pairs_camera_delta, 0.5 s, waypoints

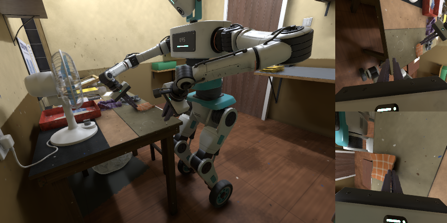R -218 -35 1062, 52 62 59, -66 73 -18, 3. L -8 23 723, -25 51 82, -46 -81 36, 12. Base. Camera 1134, -6 -92 -38

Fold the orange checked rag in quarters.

R: position x=-2 y=+0 z=-1 rotation rx=-0.1 ry=+0.2 rz=-0.3 grip=+13 | L: position x=+0 y=+0 z=+0 | base forward=+0 left=+0 turn_left=+0.0
